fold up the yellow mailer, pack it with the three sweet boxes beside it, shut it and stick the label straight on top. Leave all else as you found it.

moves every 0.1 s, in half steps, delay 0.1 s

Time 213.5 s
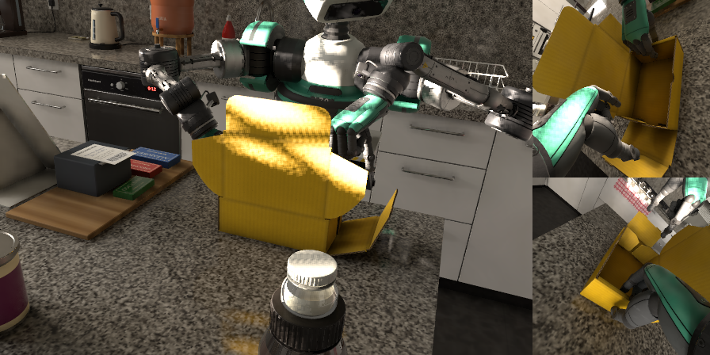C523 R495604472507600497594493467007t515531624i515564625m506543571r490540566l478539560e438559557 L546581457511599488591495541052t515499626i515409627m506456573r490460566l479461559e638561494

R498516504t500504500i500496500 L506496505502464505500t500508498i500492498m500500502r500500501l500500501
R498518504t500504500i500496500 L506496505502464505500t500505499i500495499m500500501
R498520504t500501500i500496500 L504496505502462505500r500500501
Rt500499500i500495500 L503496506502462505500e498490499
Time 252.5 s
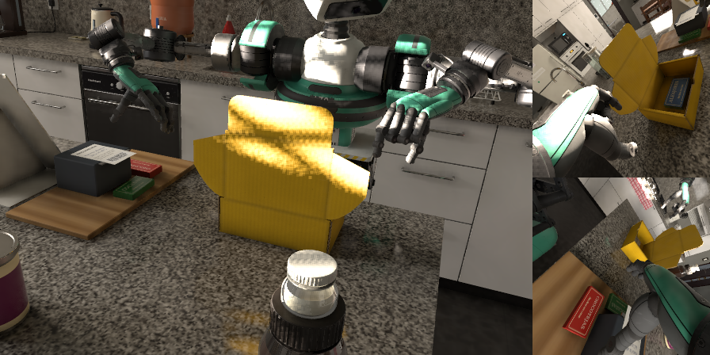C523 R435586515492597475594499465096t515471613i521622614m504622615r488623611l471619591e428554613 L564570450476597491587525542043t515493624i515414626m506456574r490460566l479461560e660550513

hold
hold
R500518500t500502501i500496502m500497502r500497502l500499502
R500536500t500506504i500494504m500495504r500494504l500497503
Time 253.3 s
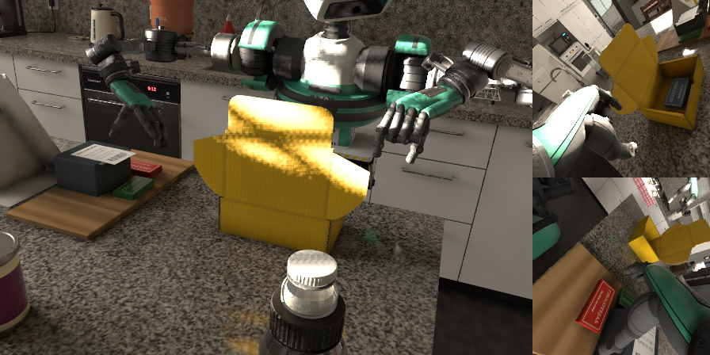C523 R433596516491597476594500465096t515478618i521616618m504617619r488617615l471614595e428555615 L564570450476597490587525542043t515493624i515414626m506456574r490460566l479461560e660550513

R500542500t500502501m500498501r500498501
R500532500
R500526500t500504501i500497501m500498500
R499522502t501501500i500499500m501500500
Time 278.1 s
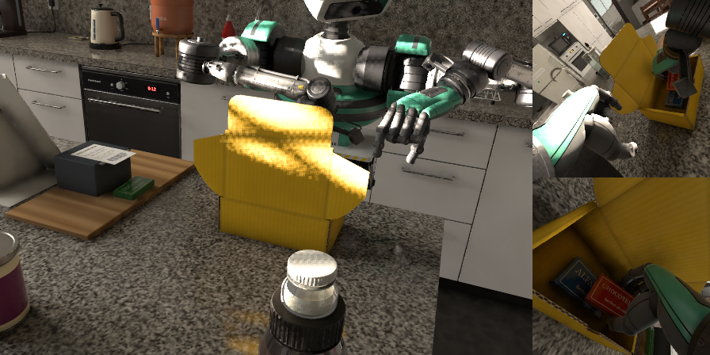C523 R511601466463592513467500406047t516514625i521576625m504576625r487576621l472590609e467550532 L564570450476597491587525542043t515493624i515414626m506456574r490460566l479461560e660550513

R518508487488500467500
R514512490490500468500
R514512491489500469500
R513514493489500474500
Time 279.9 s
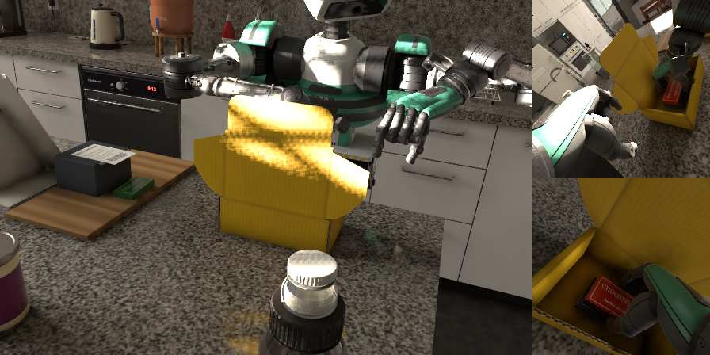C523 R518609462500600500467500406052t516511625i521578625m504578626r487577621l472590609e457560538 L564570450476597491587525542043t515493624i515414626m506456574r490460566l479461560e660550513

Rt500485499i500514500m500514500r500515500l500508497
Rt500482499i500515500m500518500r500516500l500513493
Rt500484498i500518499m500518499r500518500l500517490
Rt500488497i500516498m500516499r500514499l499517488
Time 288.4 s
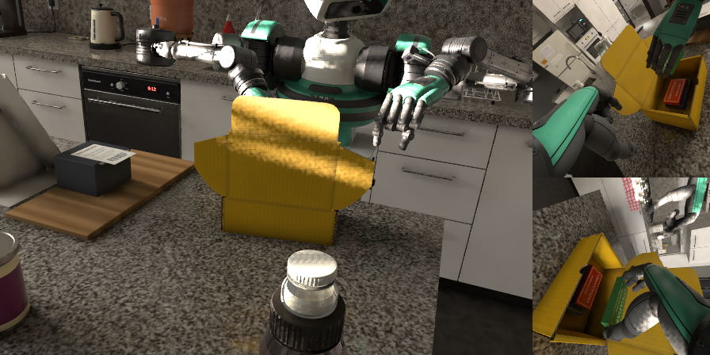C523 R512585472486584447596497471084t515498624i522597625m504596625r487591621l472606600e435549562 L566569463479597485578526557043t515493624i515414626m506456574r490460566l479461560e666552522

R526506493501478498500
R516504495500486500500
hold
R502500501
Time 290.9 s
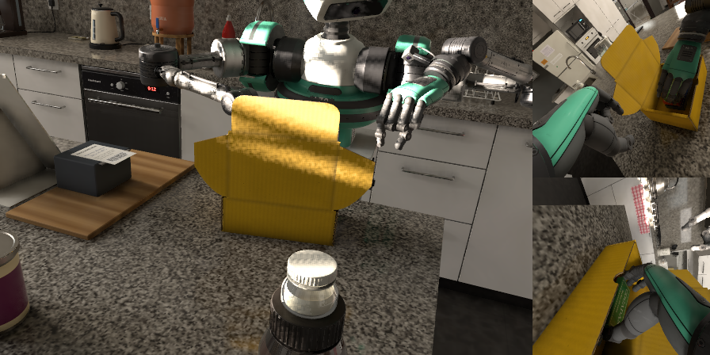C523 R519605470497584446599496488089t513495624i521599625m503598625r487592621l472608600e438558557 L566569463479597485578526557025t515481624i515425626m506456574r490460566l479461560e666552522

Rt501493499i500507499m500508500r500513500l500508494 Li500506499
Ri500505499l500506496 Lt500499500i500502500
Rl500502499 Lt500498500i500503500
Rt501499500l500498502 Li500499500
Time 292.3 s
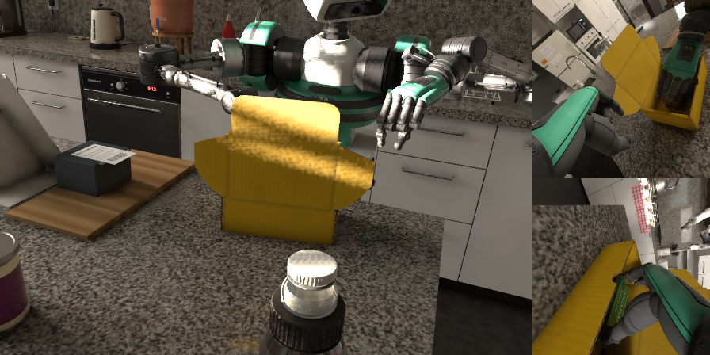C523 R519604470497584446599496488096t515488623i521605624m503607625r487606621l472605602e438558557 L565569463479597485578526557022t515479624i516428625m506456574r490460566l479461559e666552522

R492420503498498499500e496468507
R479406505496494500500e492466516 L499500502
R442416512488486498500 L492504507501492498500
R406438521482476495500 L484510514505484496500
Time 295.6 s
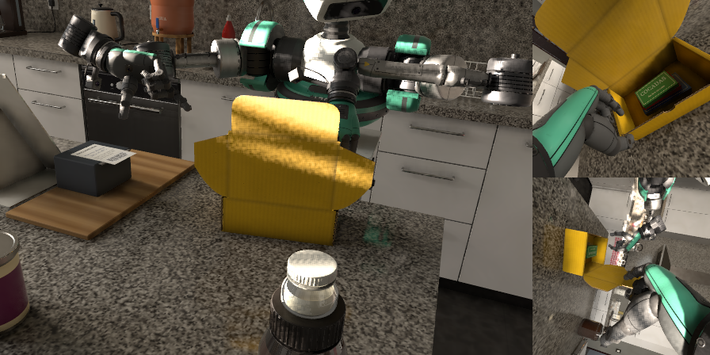C523 R457561466539553425590495544072t515487623i516606623m506544574r490540567l479539560e433558566 L540592480500600500515500599022t515479624i516428625m506456574r490460566l479461559e629544491

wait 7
Rt500501500i499496501 L502516501e497500501
Rt500507501i499486502 L503534499e504506500
Rt500511501i500482502 L504542497500502500500
R500500500t500515501i500485501 L502542496
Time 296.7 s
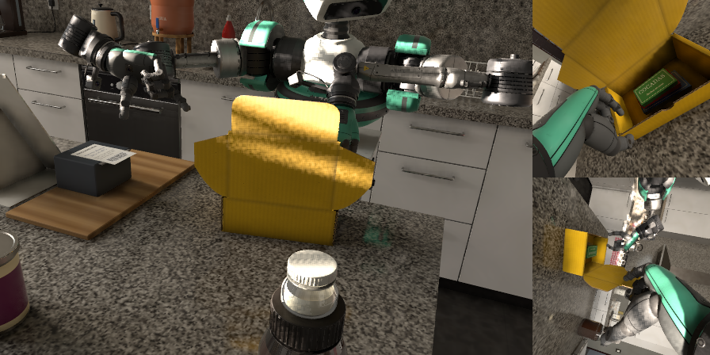C523 R457561466539553425590495544068t515490623i515601624m506544574r490540566l479539560e433558566 L540595480500600500515500599022t515479624i516428625m506456574r490460566l479461559e629545491

Rt500514500i500488500 L500532491
Rt500513500i500488500 L500520487
Rt500514500i500488500 L501508485500504500500
Rt500513500i500495500 L502502483498506499500
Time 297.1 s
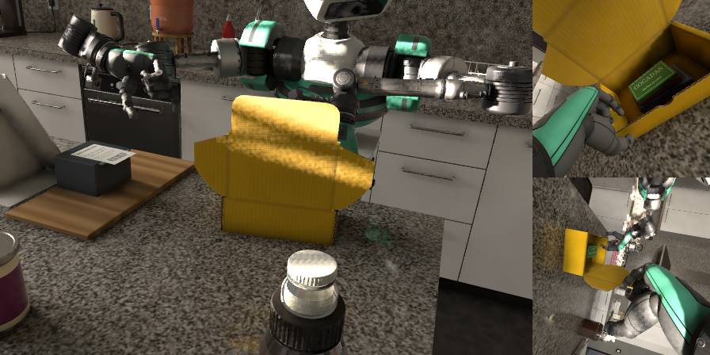C523 R457561466539553425590495543041t515507624i515582625m506544574r490540566l479539560e433558566 L541602478500600500516500599022t515479624i516428625m506456574r490460566l479461559e629548491

Rt500510500i500495500 L505498478498510499500
Rt500501500i500495499r500500499l500500499 L506500471500514500500
Rt500498500i500498500l500500499 L505500469500516500500
Rt500498500l500499500 L505498469499516502500
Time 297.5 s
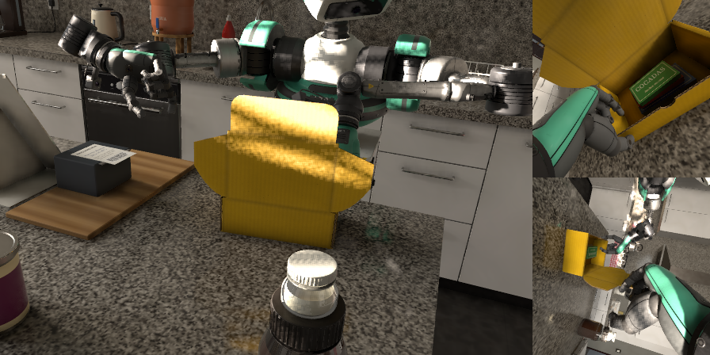C523 R457561466539553425590495544025t515519624i515573625m506544574r490540566l479539560e433558566 L541602474501600500523500597024t515481624i516428625m506456574r490460566l479461559e632549492

Rt500504500i500497500l501500500 L504498475499512502500t499498500
Rt500502500i500499500l500500501 L504496484500508500500t499497500
Rt500503500i500497500 L502474496
Ri500502500 L501448503
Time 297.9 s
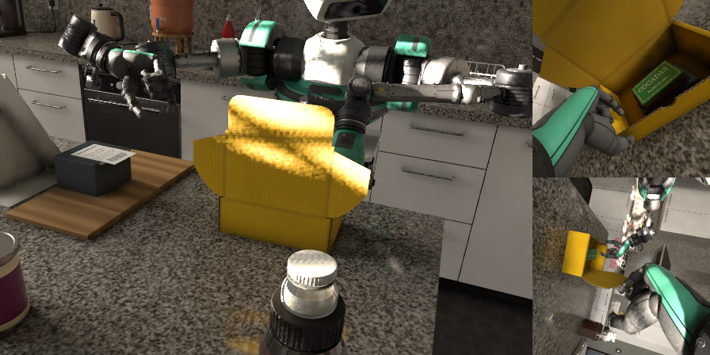C523 R457561466539553425590495544023t515519624i515571625m507544574r490540566l479539559e433558566 L542602468500600500532500595023t515480625i516428625m506456574r490460566l479461559e636549493

L497430505497500501500e498468504
L493418505495500502500
L480400499491500504500t500501500
L469388491486500506500
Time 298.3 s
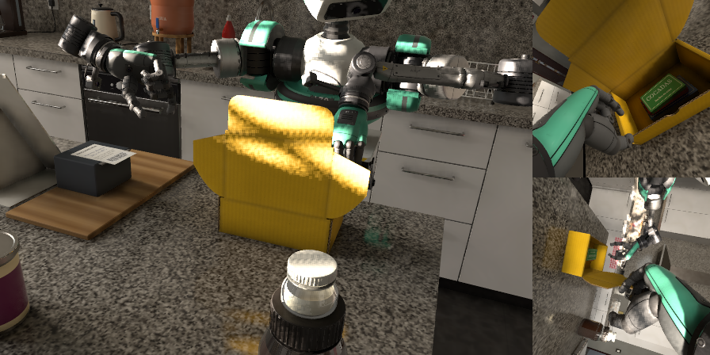C523 R457561466539553425590495544023t515520624i515573625m507544574r490540566l479539560e433558566 L541588469500600498533502594021t515478625i516428625m506456574r490460566l479461559e636544494

L464380486481500506500e470452498
Re499494502 L464378486480500508500e467448503
L461382480480500508500e463452501
L458386473478500507500
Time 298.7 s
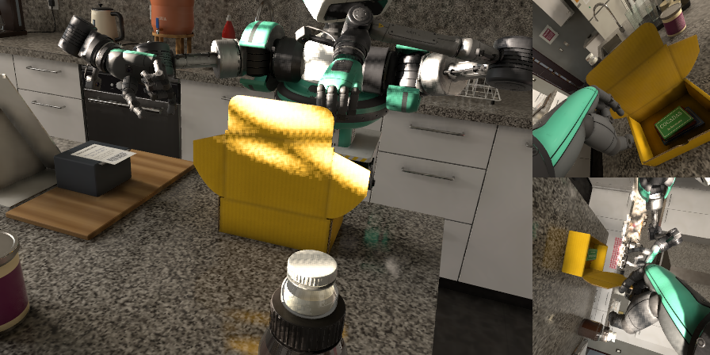C523 R457561466540553425590495544023t515520624i515573625m507544574r490540566l479539560e433558566 L534564465495599485532515593022t514479625i516428625m506456574r490460566l479461559e629534494

L456400463478500507500
L456416455478500507500
L457456444487500504500
L460492438492500503500e465498493
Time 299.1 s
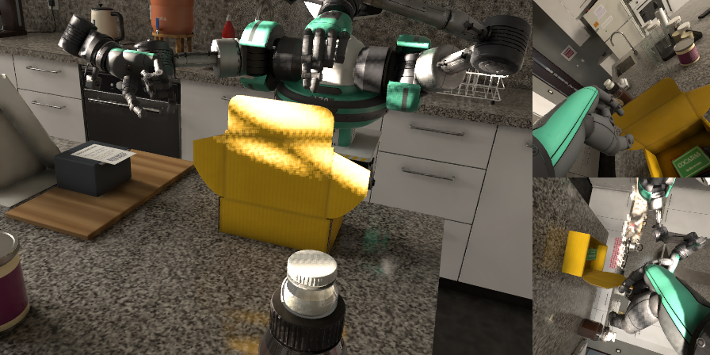C523 R457561466539553425590495543023t515520624i515573625m507544574r490540566l479539560e433558566 L525542457490595471531531590022t514479625i516428625m506456574r490460566l479461559e620526493

L469510448
L479512462
L491510479
hold
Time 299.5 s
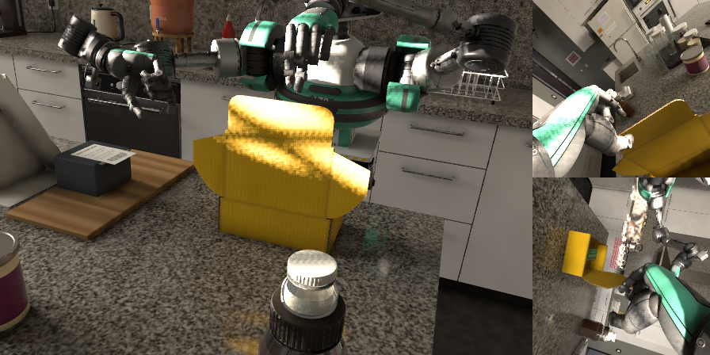C523 R456561466539553425590495543023t515520624i515573625m507544574r490540566l479539560e433558566 L517541446489594468531534589022t514479625i516428625m506456574r490460566l479461559e613527492

hold
hold
L499510502t501496500i500502500
L499520502t501494500i500504500
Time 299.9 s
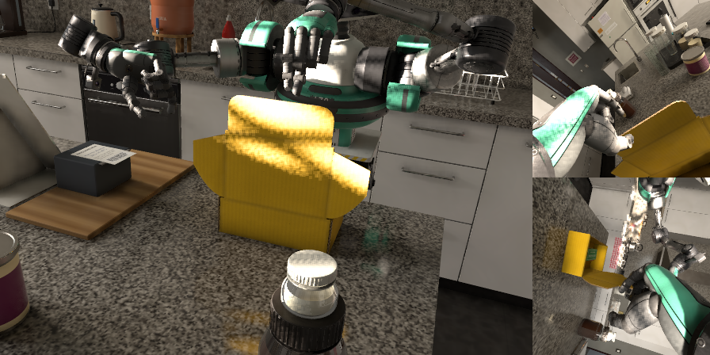C523 R457561466539553425590495544023t515520624i515573625m507544574r490540566l479539560e433558566 L517542445489594468531534589022t514479625i516428625m506456574r490460566l479461559e612527492

L499526502
L499526502t500495500i499504500
L499526502500498500500t500495500i500504500
L501524503i500504500
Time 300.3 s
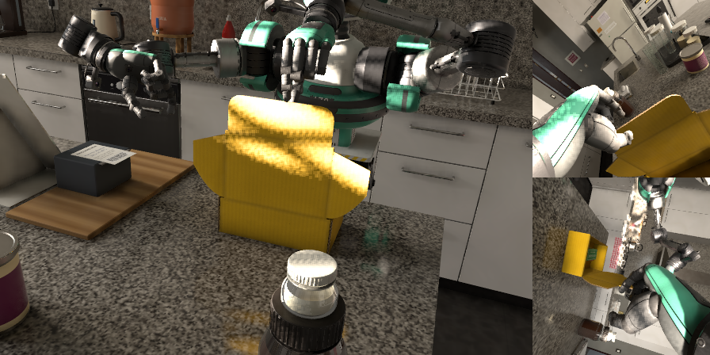C523 R457561466539553425590495544023t515520624i515573625m507544574r490540566l479539560e433558566 L517547446489594468531534589014t515473625i515431625m506456574r490460566l479461559e613529491

L501522503t500496500i500505500
L499516502t500496500i500504500
L500510500t500495500i500505500
Lt499495500i500505500
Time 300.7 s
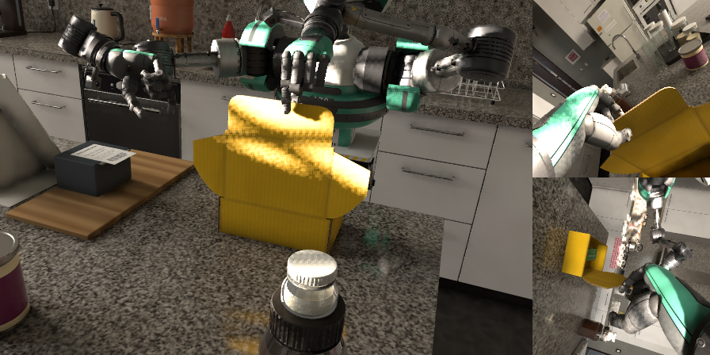C523 R457561466539553425590495544023t515520624i515573625m507544574r490540566l479539560e433558566 L517552446489594467530534589007t515468625i515436625m506456574r490460566l479461559e613531490

Lt499495500i500505500
L501500503t500495500i501505500
L503500508494500503500t500495500i500505500e510496503
L506500514486500506500t500495500i500505500e518496505
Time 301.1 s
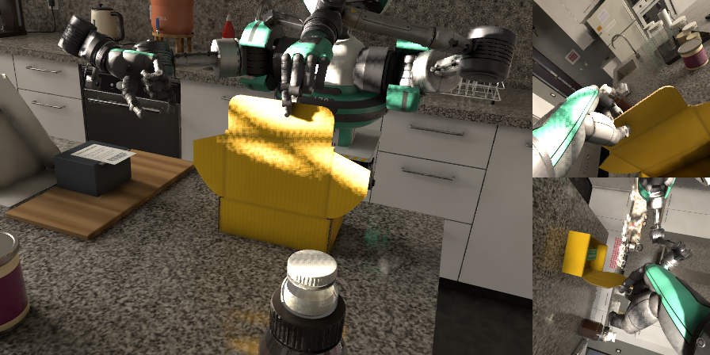C523 R457561466539553425590495544023t515520624i515573625m507544574r490540566l479539560e433558566 L517552446489594467530534589000t515462625i516442626m506456574r490460566l479461559e613531490

L507500522478500507500
L509506525473500508500t501491497i502508497m500500499r500500499
L510512528468500510500t502484493i503516493m500500497r500500497l500500498
L509518530465500511500t503479490i504520490l501500497
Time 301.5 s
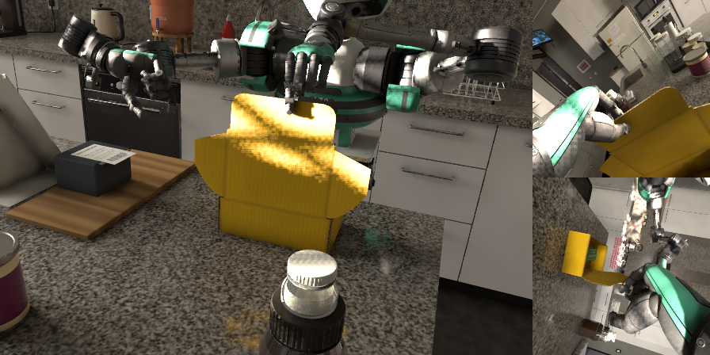C523 R457561466539553425590495544023t515520624i515573625m507544574r490540566l479539560e433558566 L518552449484587454528549583000t515460625i516444626m506456574r490460566l479461559e618532491

L508522529465500511500t502481491i503519491m500500497r500500497
L508528524465500511500t502482492m500500497r500500497l501499497
L505534521463502510500t502484493m500500497e501520494
Re500498500 L502540517463502510500t501485494m500500497r500500497l500500498e493522492
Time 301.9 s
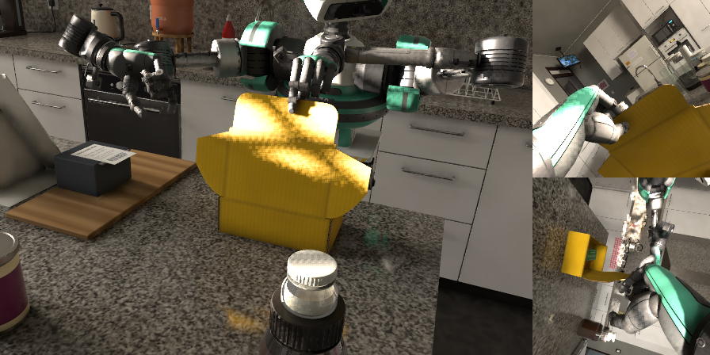C523 R457561466539553425590495544023t515520624i515573625m507544574r490540566l479539560e433558566 L520555455477570432522571567000t516456623i520444626m506456570r490460562l479461556e621536490

L500544513463500510500t500487495i498521491m500500497r500500497l500500498e483528489
L498550508466500509500e475534487
L496550503466500509500t502491497m500500497r500499498l500499498e478534486
L498552499464500508500e475534487
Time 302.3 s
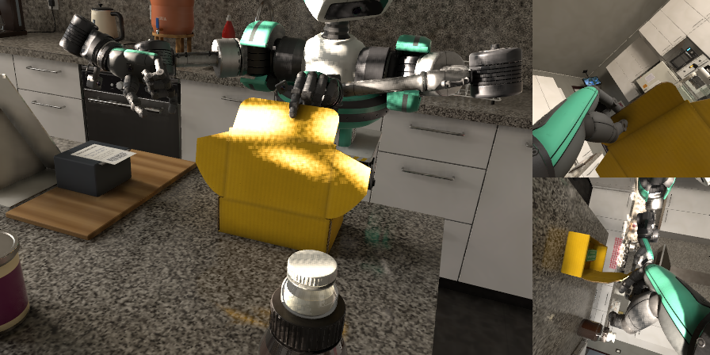C523 R457561467539553425590495544023t515520624i515573625m507544574r490540566l479539560e433558566 L521560458471546416514589544000t515452622i520440627m506456567r490460559l479460553e619540489

L497546496467500507500
L497542494469500507500t504488495i501523490m500499498r499499499l500499499e473542491
L495536493474500507500e481554493
L496530491478500507500e489550494
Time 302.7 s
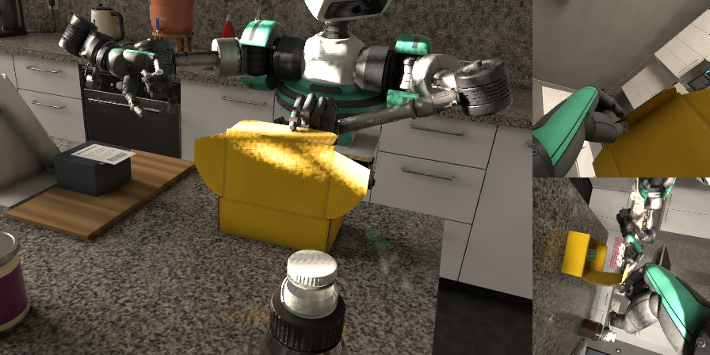C523 R457561466539553425590495544023t515520624i515573625m507544574r490540566l479539560e433557566 L521567458469521407506598520000t515456623i518442626m506456564r490459557l479459552e613548486

L499520493487500502500t506485494r500499499e496530498
hold
L500508496
hold
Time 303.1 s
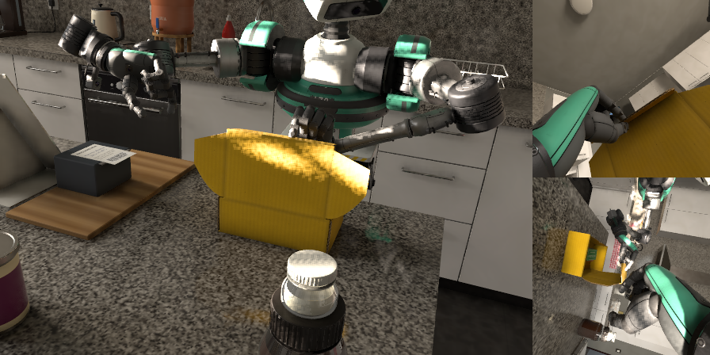C523 R457561466539553425590495544023t515520624i515573625m507544574r490540566l479539560e433557566 L520569458467510406502600509000t515456624i516442626m506455563r490458556l478459551e612555486

hold
hold
R499502497
R498502495
hold
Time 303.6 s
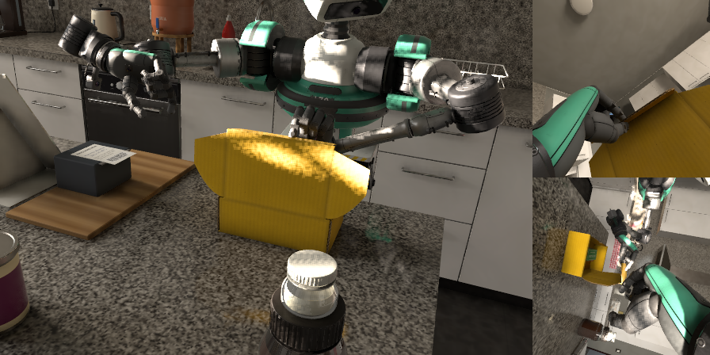C523 R457561466539553425590495544023t515520624i515573625m507544574r490540566l479539560e433558566 L520569458467509406503600509000t515456624i516442626m506455563r490458556l478459551e612555486

hold
hold
R503502499 L500502496506498497500t503493497i502511496
R504502497 L501498498509498496500t500499500i500501500e512506502
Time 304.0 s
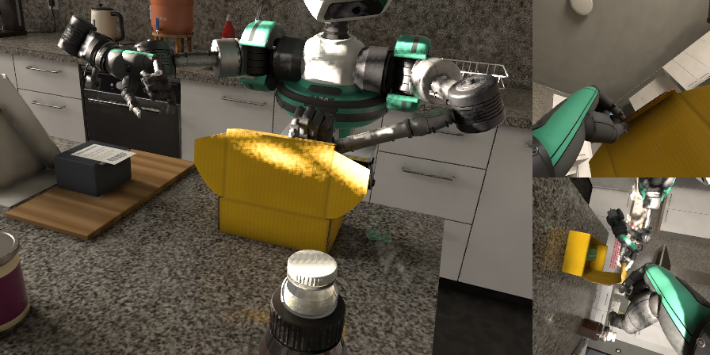C523 R456561466539553425590495544023t515520624i515573625m507544574r490540566l479539560e433558566 L520569458467510406503600509000t515456624i516442626m506455563r490458556l478459551e612555486

R505504496 L501488498517498493500t500501500i500499500e523510503
R506504497 L501480498523498491500t500502500i500499500
R508506497 L501474498527498492500t500502500i500499500
R508504497 L502470496530498491500t500503500i500499499
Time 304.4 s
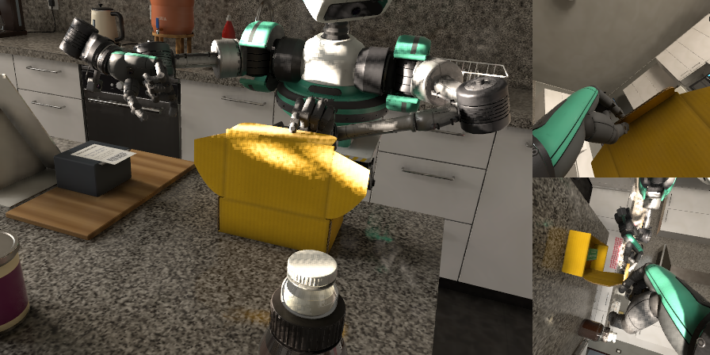C523 R458562465539553425590495544023t515520624i515573625m507544574r490540566l479539560e433558566 L520566458469523408507597522000t515458624i516439626m506455563r490458556l478459551e616555486

R508506497 L500470496531500489500t500511501i499493499m500502503r500500503l500501502
R509506496 L500470496531500489500t500516500i499487498m500502505r500501504l501502505
R511506497 L503470506527500492500t500517500i499483498m500501507r500503505e511470506
R511506497 L506470519524500492500i500491500r500501505l500501502
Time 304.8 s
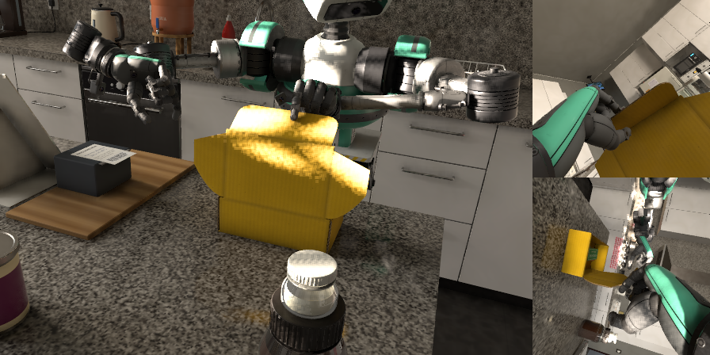C523 R459564464539553425590495544023t515520624i515573625m507544574r490540566l479539560e433559565 L521561458472545416514589543012t514470624i515430625m506457567r490459560l479460554e620551487

R511506497 L508464527530500491500i500500501m500499506r500501505l500500502
R511506497 L515462528533502488500t500503500r500499503
R511508497 L525470517529512479500r500500502
R512508495 L536484501524524472500r500500501l500500502
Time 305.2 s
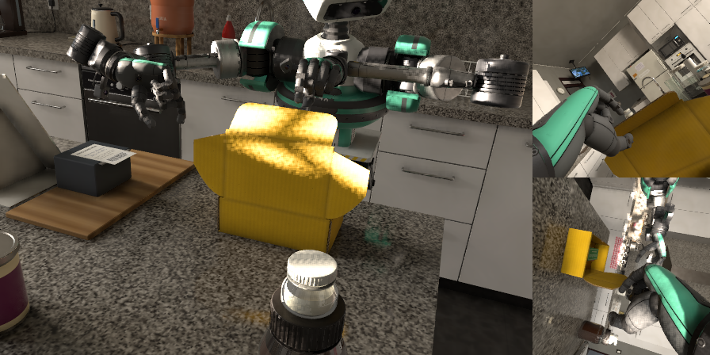C523 R462565463539553425590495543023t515520624i515573625m507544574r490540566l479539560e433560565 L523554464475565428523576560022t514479624i515426626m506456573r490460565l478461557e622544489

R512506495500498500500 L546496486522536466500m500500501r500500501
R512506495 L554500479521544464500r500500501
R511506497 L556502475520546461500l501500501
R508506497 L556502475520548461500
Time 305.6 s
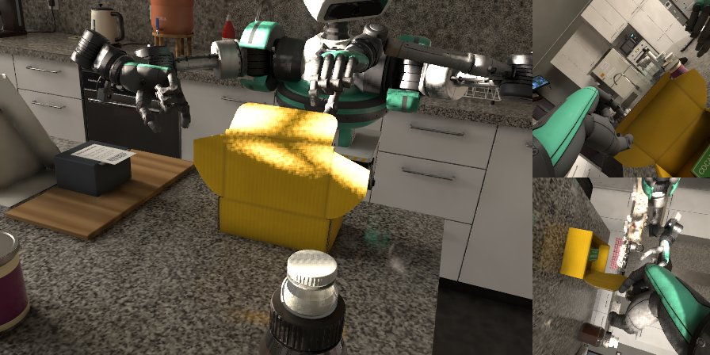C523 R464567462540553425589495544023t515520624i515573625m507544574r490540566l479539560e434560564 L533554461477581446557556560023t514479624i515426626m506456574r490460566l478461559e641543497

R505506498 L553502476520548461500
R508506497 L551502475520548461500e518492518
R508504497 L551504475520550461500e500486504
R506504497 L550506477519550460500e489492492
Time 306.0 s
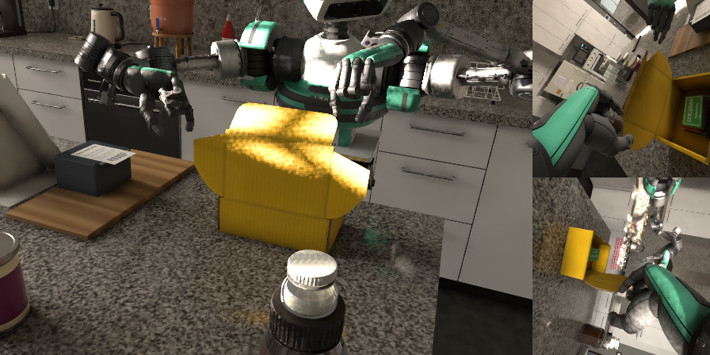C523 R466568462540553425590495544023t515520624i515573625m507544574r490540566l479539560e434561564 L545555457487593466588527539023t514479624i515426626m506456574r490460566l479461559e650543504

R506506497 L548508478511552465500e482498486
R505506498 L542510475500556475500
R505504498 L533514472483556493500
R505500498 L522518471472554510500
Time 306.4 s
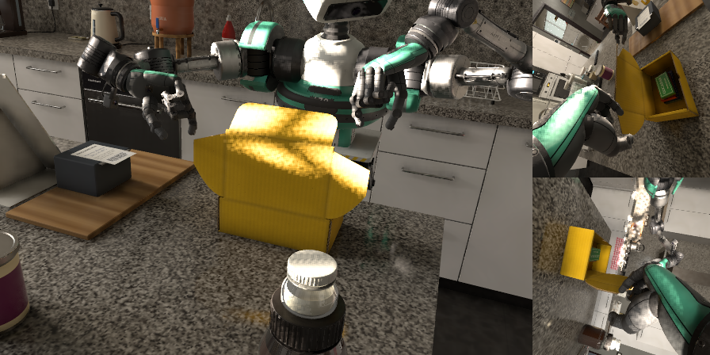C523 R467569461540553425590495544023t515520624i515573625m507544574r490540566l479539560e434562564 L555557451495596472600506502023t514479624i515426626m506456574r490460566l479461559e648542502

R507500499 L521520468467552519500
R504502500 L519518467465552520500
R503504499 L518520466465552520500
R503502499 L518520466465554520500
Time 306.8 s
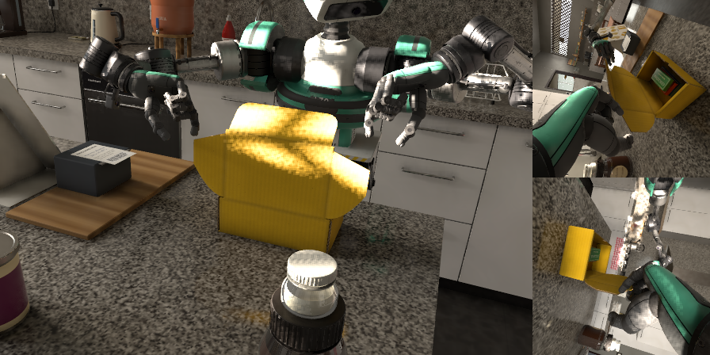C523 R468570461540553425590495544023t515520624i515573625m507544574r490540566l479539560e434562564 L558560444468585458591515461023t514479624i515426626m506456574r490460566l479461559e652549504

L518522466465554520500e493520492
L516520465466552518500e481518484
L515518467468548517500e474516477
L513518471471544517500
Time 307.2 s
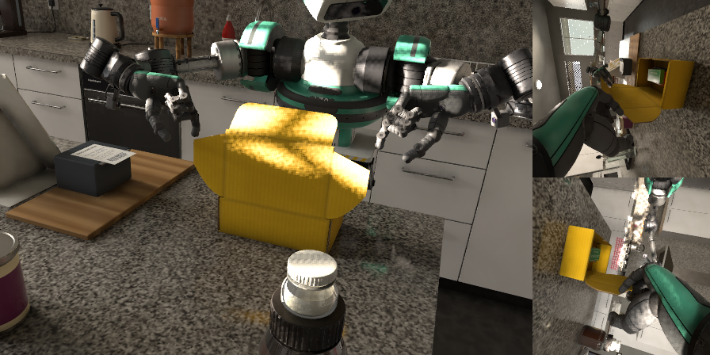C523 R469570461540553425590495544023t515520624i515573625m507544574r490540566l479539560e434562564 L561564437439567457566513426023t514479624i515426626m506456574r490460566l479461559e650554503

L508518477477536513500
L499516484481528510500
L485520494488516505500
L473520504
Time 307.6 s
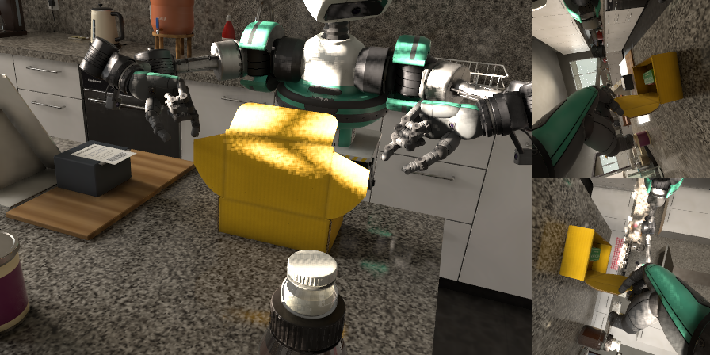C523 R468570461540553425590495544023t515520624i515573625m507544574r490540566l479539560e434562564 L561567432423553465545506411023t514479624i515426626m506456574r490460566l479461559e644557498

L478512507
hold
hold
L502500501
